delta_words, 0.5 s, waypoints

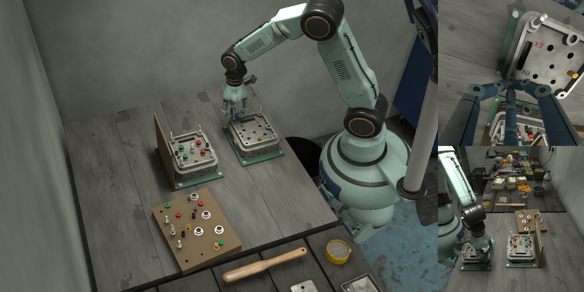R 60 1181 1279, 1 100 0, 15 -1 -99, 9, tips 0 -13 146, 10 6 146, -11 6 146. Base. Camera 1287, 0 73 69, 100 -1 0

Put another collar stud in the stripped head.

R right 1 down 4 near 2 tipaway 1 close 9t500508496i490493494m510494495 B500500500
